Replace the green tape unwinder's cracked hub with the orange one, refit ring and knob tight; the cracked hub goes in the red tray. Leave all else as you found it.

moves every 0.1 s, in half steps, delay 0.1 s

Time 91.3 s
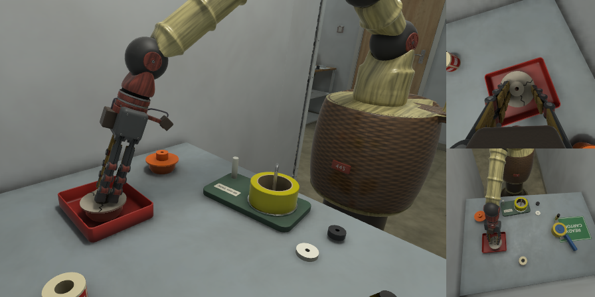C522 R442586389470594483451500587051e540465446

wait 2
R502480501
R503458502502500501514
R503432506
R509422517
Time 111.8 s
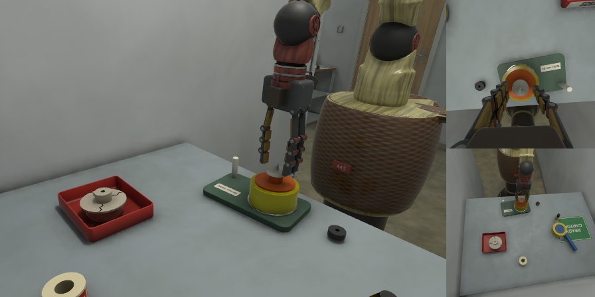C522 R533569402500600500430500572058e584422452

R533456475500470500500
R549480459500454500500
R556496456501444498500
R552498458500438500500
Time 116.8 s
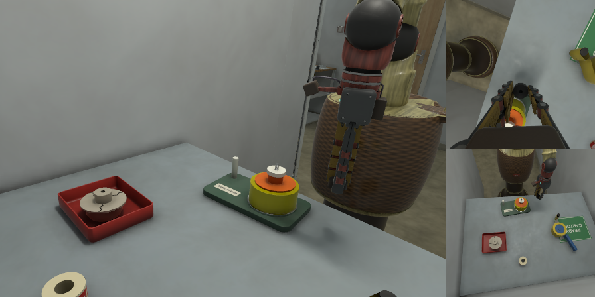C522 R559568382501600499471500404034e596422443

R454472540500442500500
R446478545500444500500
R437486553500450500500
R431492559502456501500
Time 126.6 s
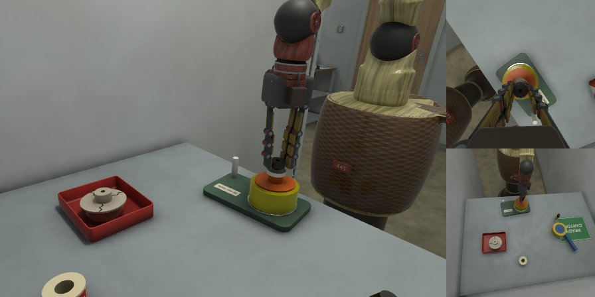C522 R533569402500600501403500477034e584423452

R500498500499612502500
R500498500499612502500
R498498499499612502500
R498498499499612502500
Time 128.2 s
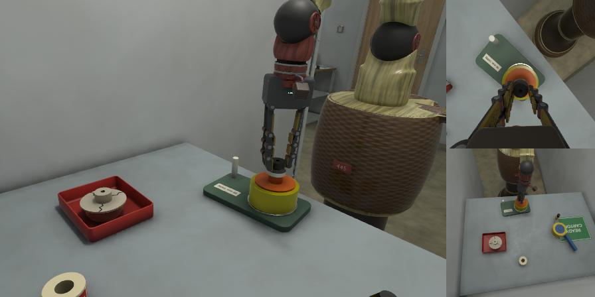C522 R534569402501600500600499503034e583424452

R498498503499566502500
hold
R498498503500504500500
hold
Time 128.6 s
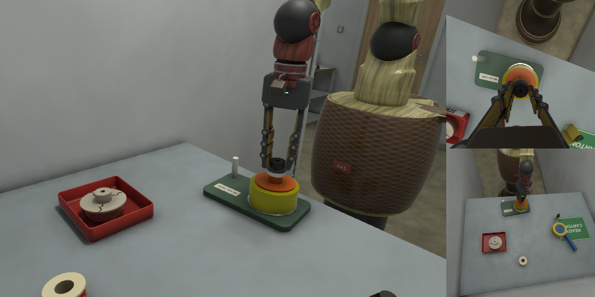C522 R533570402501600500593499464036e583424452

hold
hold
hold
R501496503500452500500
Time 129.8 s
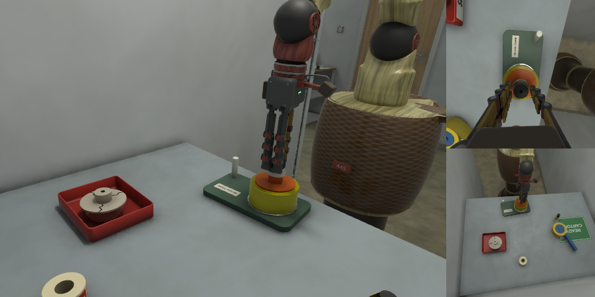C522 R533570402500600500544500590044e584424452

R501498503498388499500
R500496504500390500500
R500496504500390500500
R501496503500388500500
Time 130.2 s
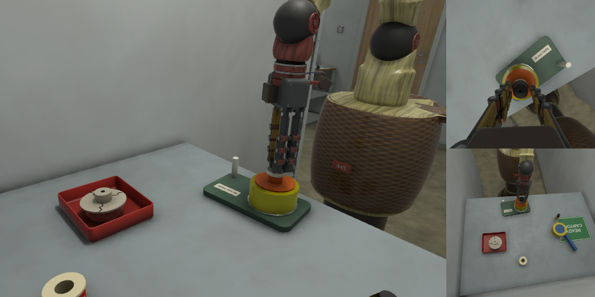C522 R533570402501600500473500596044e583424452

R501498503500388500500
R501498503500388500500
R501498503498388499500
R501496503498388499500
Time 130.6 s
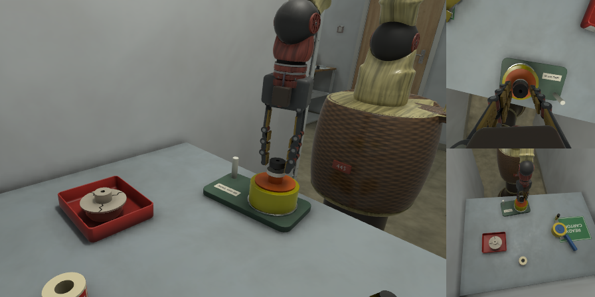C522 R534570402501600501410500544044e583424452

R501496503500388500500
R501496503500388500500
R501498503500390500500
R501498503500390500500
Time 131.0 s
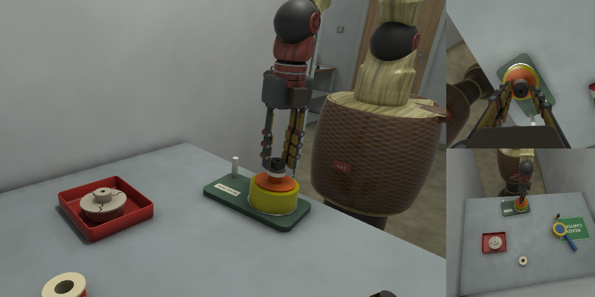C522 R534570402501600501411501453044e584424452

R501496503500388500500
R501496503498388499500
R501496503498388499480
R500498504500388500500
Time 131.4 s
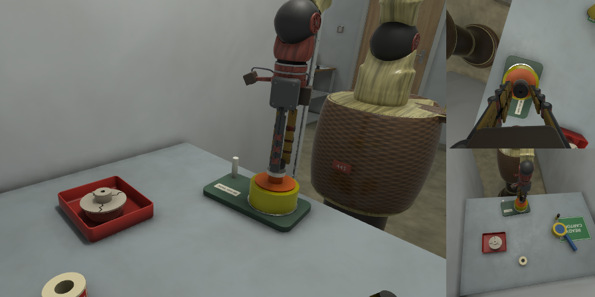C522 R534570402501600501475501403044e584424452

R501496503500396500500
R501496503498436499500
R499496502498478499500
R500498504500496500500
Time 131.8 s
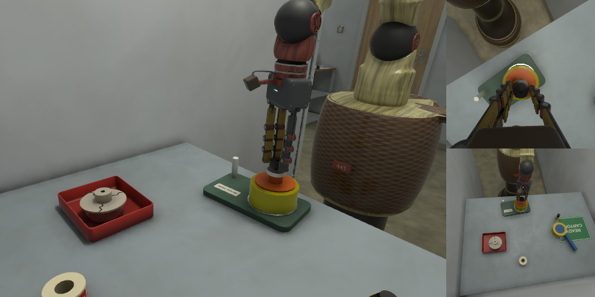C522 R534569402500600500534500406037e584424452

R500498504500508500500
R500498504500548500500
R500498504500588500500
R500498504500608500500
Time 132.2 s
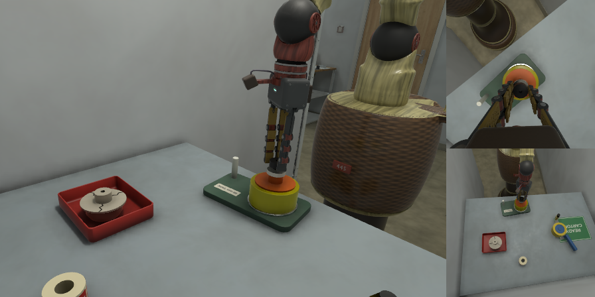C522 R534570402501600500512500401034e584424452

R500498504502612501500
R500498504502614501500
R500498504500614500500
R500498504500612500500
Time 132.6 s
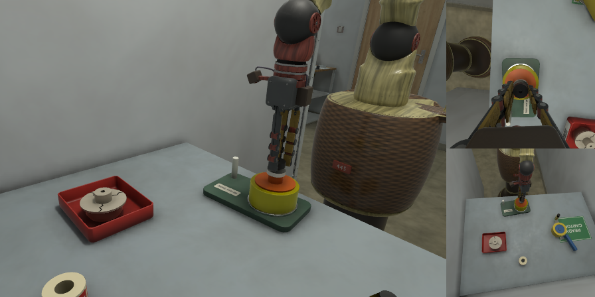C522 R534570402500600500443500418033e584424452

R500498504502612501500
R500498504500612500500
R500498504500614500500
R500498504500614500500
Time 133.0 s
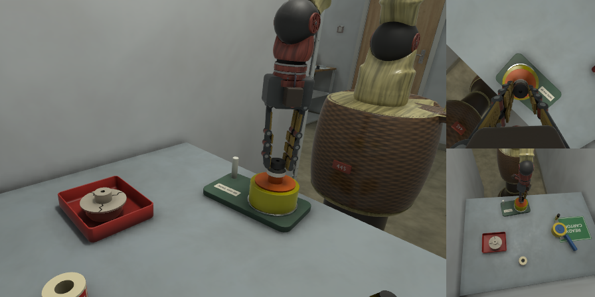C522 R534570402501600500400501498033e584424452

R500498504500612500500
R501498503500612500500
R501498503500612500500
R501498503500612500500
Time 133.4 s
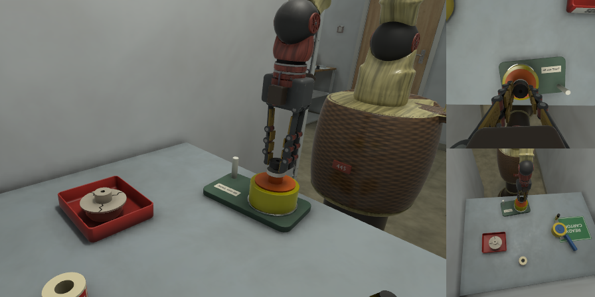C522 R534570402500600500432501573033e584424452

R501498503500612500500
R501498503500612500500
R501498503500610500500
R501498503501610498500
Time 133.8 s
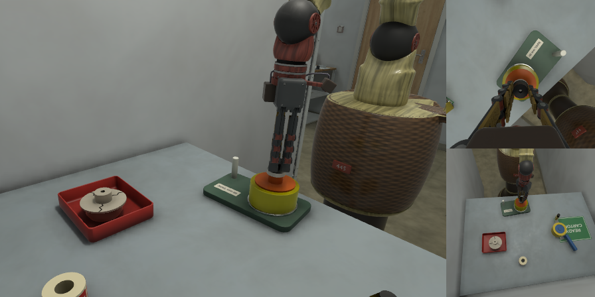C522 R534570402500600500508500600033e584424452

R501498503501612498500
R501498503500612500500
R501498503502612501500
R501498503500612500500
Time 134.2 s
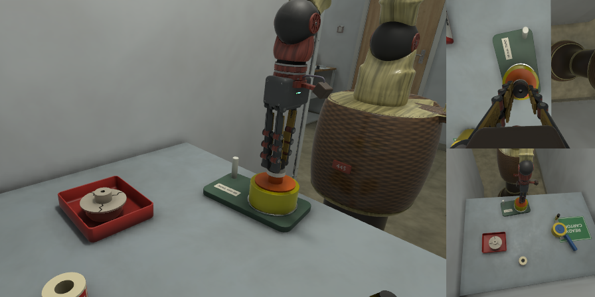C522 R534570402500600499579500561033e584424453

R501498503500612500500
R501498503500612500500
R501498503500604500510
R501498503500566500500
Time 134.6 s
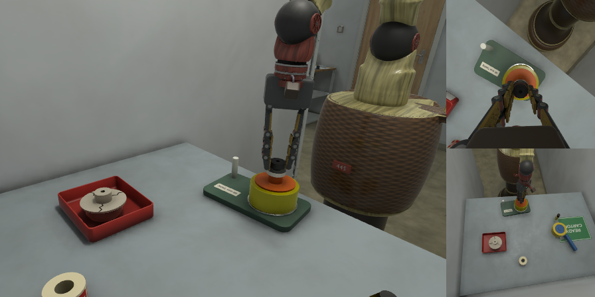C522 R534570402500600500600500492033e584424452

R500498504500524500500
hold
hold
hold
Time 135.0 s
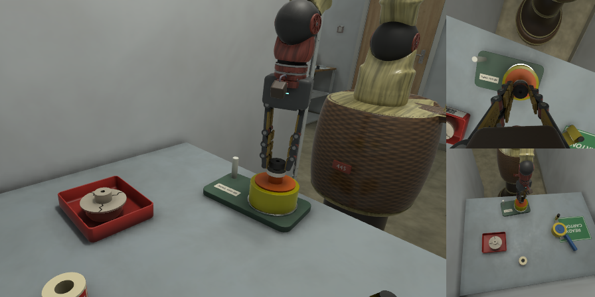C522 R534570402500600500593500464038e584424452

R499496502
hold
hold
hold
R501496503500454500500
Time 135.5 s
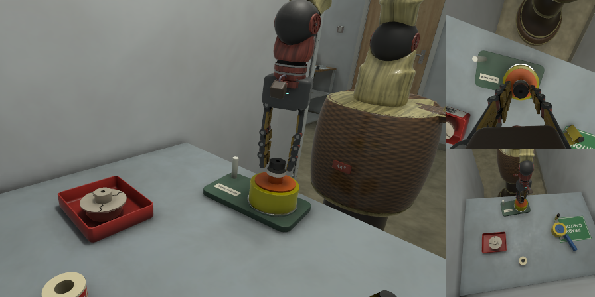C522 R534570402500600500593500464044e584424452

R501496503500408500500
R501498503500390500500
R501498503500388500500
R501496503500388500500
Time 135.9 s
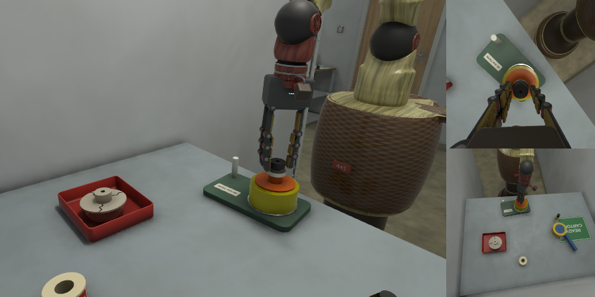C522 R534570402500600500596500527044e584424452

R499496502500388500500
R499496502501388498500
R501498503501388498500
R501498503500388500500
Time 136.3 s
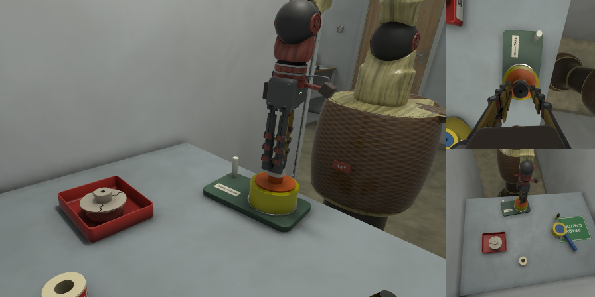C522 R533570402500600500544500590044e584424452

R501498503498390499500
R501496503498390499500
R501496503500388500500
R501496503500388500500
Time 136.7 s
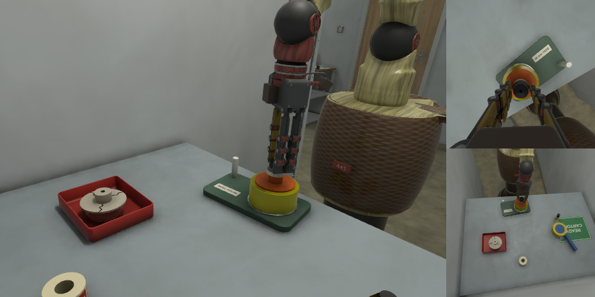C522 R534570402500600500463500593044e584424452

R499496502500388500500
R499498502500388500500
R501498503500388500500
R501498503500388500500
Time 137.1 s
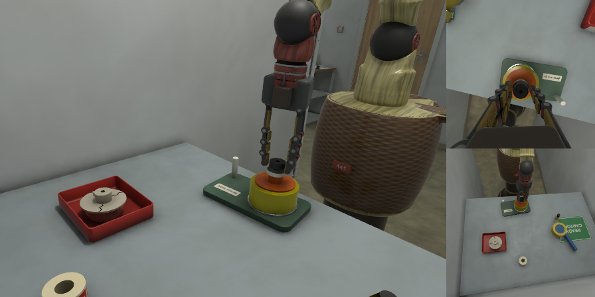C522 R534570402500600500406500535044e584424452

R501496503500388500500
R501496503500390500500
R501496503500390500500
R501498503500388500500
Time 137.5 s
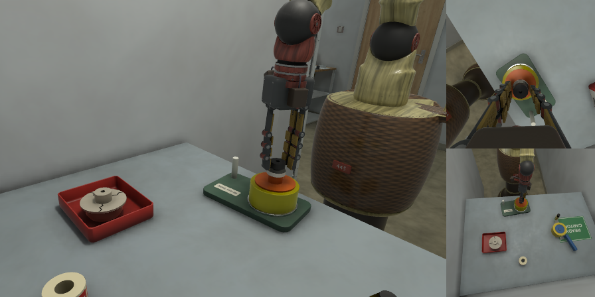C522 R534570402500600500411500454044e584424452

R499498502500388500500
R499498502498388499500
R501496503498388499480
R501496503500388500500
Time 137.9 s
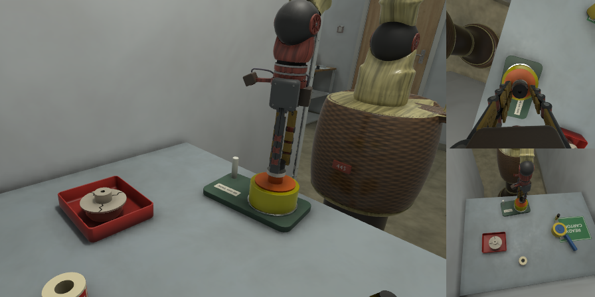C522 R533570402500600500475500403044e583424452

R501496503500396500500
R501496503500436500500
R501498503500478500500
hold
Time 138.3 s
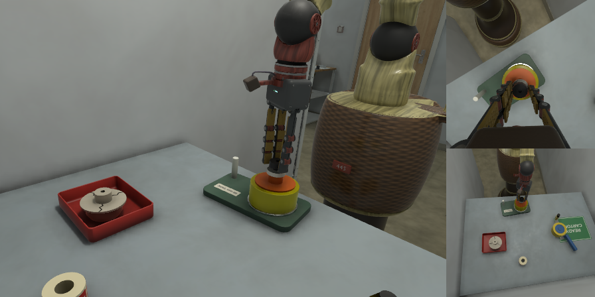C522 R534570402500600500534500406036e584424452

R502498501500508500500
R502498501500546500500
R502498501500588500500
R502498501499610502500
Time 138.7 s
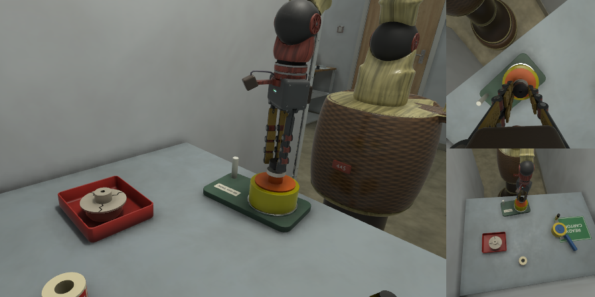C522 R534570402500600501521501402034e584424452

R502498501499614502500
R502498501500614500500
R502498501498614499500
R502498501498614499500
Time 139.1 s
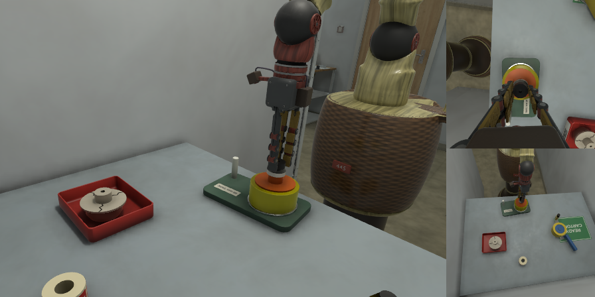C522 R533570402500600501435501424033e584424452

R500498500499614502500
R500498500499614502500
R501498498499614502500
R501498498499614502500
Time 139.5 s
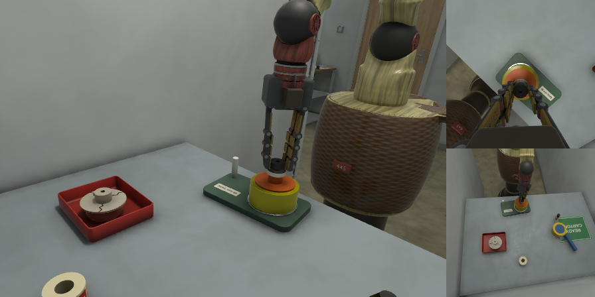C522 R534570402501600501400501497033e583424452

R501498498499612502500
R500498500499612502500
R500498500499614502500
R500498500499614502500
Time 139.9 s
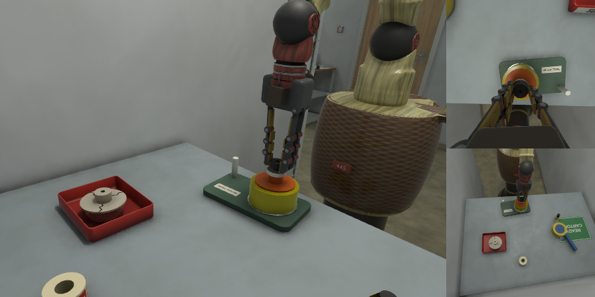C522 R534570402501600500423501564033e583424452

R500498500501614503500
R500498500501614503500
R500498500501614503500
R500498500502614501500
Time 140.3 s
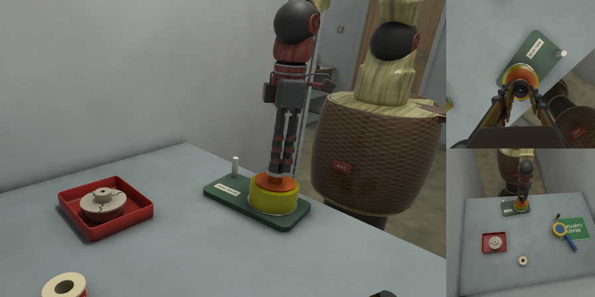C522 R534570402501600500507500600033e583424452

R498498499502614501500
R498498499500614500500
R500498500500614500500
R500498500500614500500
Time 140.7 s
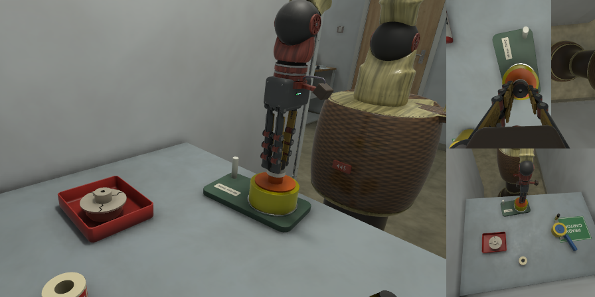C522 R534570402500600500579500561033e583424452

R500498500500614500500
R500498500500614500500
R499498502500606500510
R499498502500568500500
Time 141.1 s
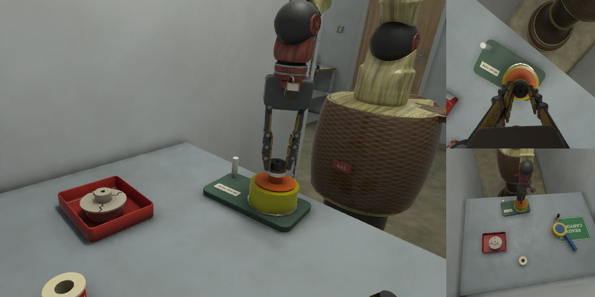C522 R534570402500600500599500483033e583424452

hold
hold
hold
hold
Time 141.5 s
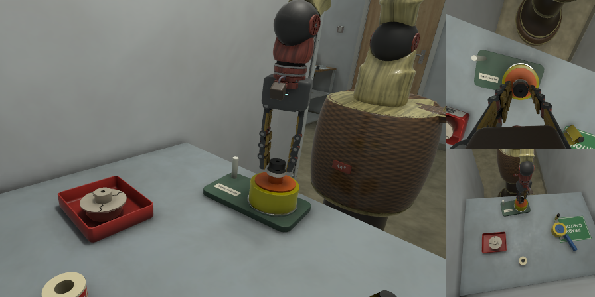C522 R533570402500600500593500464043e583424452

hold
hold
hold
R501496503500456500500
R501496503500410500500
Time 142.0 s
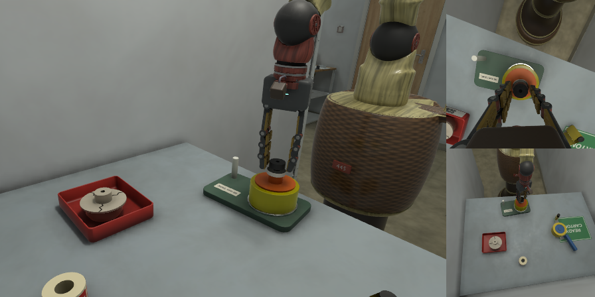C522 R534570402500600500593500464044e583424452

R501498503500390500500
R501498503500390500500
R501496503500390500500
R499496502498390499500
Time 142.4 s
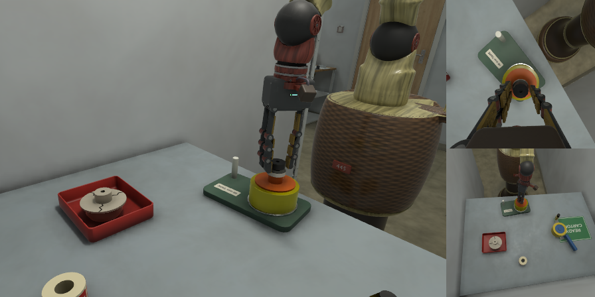C522 R534570402500600500593500536044e584424452

R499496502498390499500
R500498504500390500500
R501498503500390500500
R501498503500390500500
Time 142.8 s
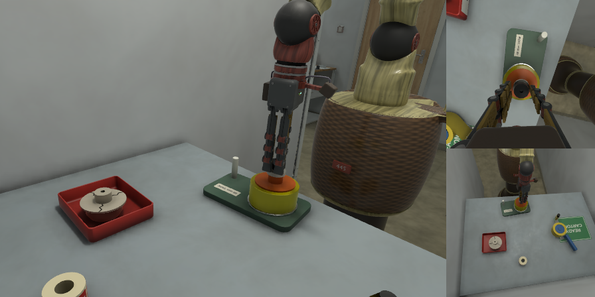C522 R533570402500600500537500593044e584424452

R501496503500390500500
R501496503500390500500
R501496503500390500500
R499496502500390500500
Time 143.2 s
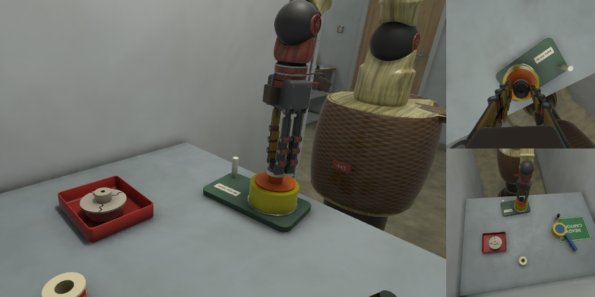C522 R534570402500600500456500590044e584424452

R501498503500390500500
R501498503500390500500
R500498504500390500500
R498496503500392500500
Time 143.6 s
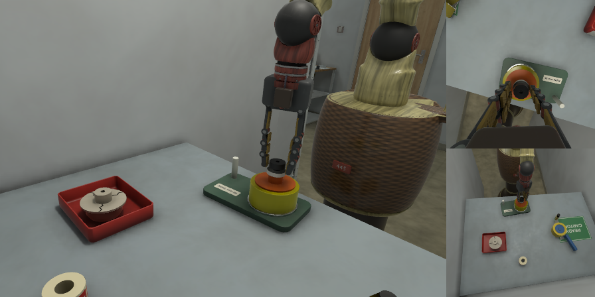C522 R534570402500600500404500529044e584424452

R501496503500392500500
R501496503500390500500
R501496503500390500500
R501498503500390500500
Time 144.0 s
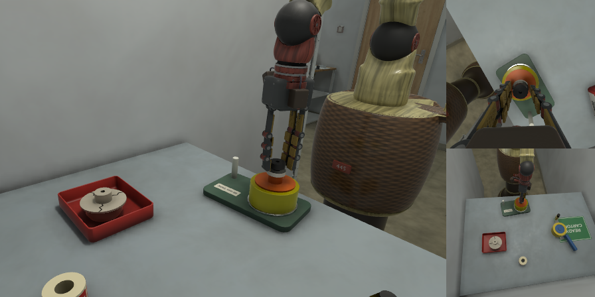C522 R534570402500600500413500450044e584424452

R501498503500390500500
R501498503500390500480
R499496502498390499500
R501496503498398499500
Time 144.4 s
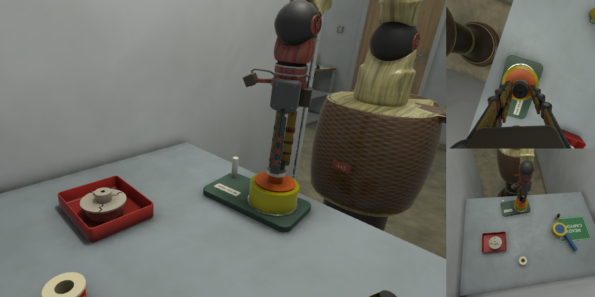C522 R534570402500600500468500405044e584424452

R501496503500436500500
R501496503500476500500
hold
R501498503500508500500
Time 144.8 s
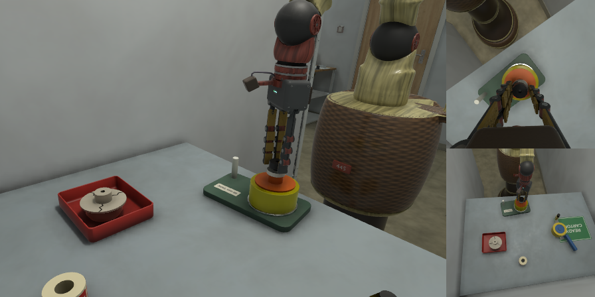C522 R534570402500600500527500404036e583424452

R499498502500546500500
R499498502500586500500
R500498500500604500500
R500498500500608500500
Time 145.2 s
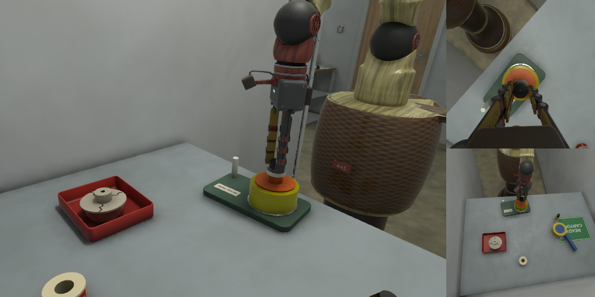C522 R534570402500600500495500400034e583424452

R502498501500608500500
R502498501500608500500
R502498501500608500500
R502498501500608500500
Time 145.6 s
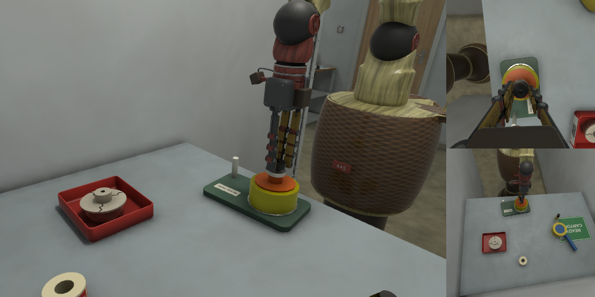C522 R533570402501600500425501434033e583424452

R502498501500608500500
R500498500500608500500
R500498500500608500500
R500498500500608500500
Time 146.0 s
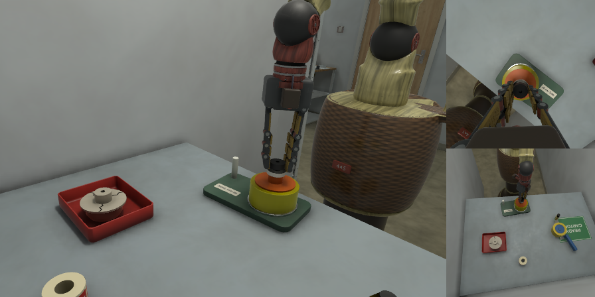C522 R533570402501600500400501507033e583424452

R500498500500608500500
R501498498500608500500
R501498498500608500500
R501498498499608502500
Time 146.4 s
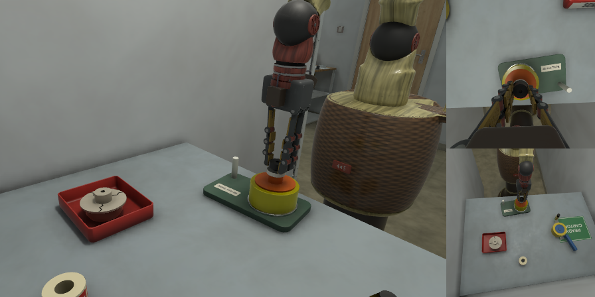C522 R534570402501600500436500576033e583424452

R500498500499608502500
R500498500500608500500
R500498500500608500500
R500498500502608501500
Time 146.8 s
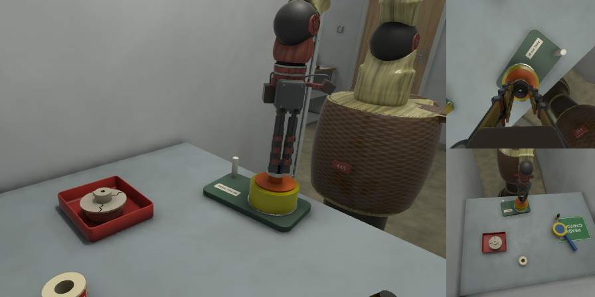C522 R534570402501600500510500600033e583424452

R500498500502608501500
R500498500500610500500
R498498499500612500500
R499496502500604500500
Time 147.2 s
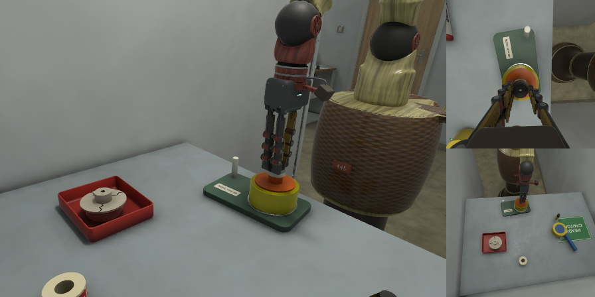C522 R534571402500600500570500571034e583424452

R499496502499566502500
R499496502499528502500
hold
R500496504500504500500
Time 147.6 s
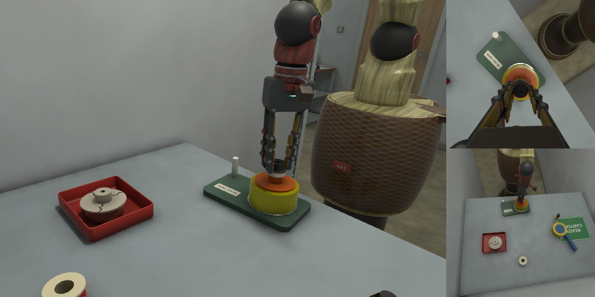C522 R534571402500600500598500521034e583424452

hold
R498494503500508500500
R498494503500544500500
R499494502499578502500
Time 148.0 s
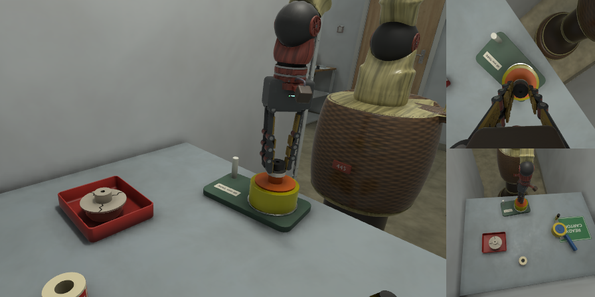C522 R534571402501600500598499518034e583424452

R500494500499562502500
hold
hold
hold
